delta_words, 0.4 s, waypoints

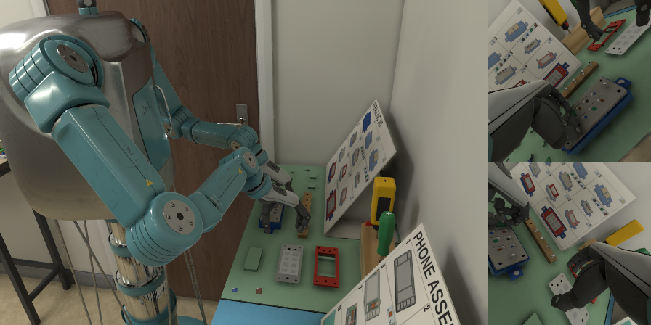R 68 553 727, 0 100 0, 99 0 12, 64, tips 15 7 124, 21 86 125, 4 86 125. L 72 600 913, 2 100 0, -95 2 31, 4, tips 18 -33 107, 18 -59 108, 6 -45 65. Base. Camera 624, -3 45 89, 100 6 0

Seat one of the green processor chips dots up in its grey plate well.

Rt500499500i500500500m500499500 L down 1 tipaway 0 open 1t500501500i500499500m500501501
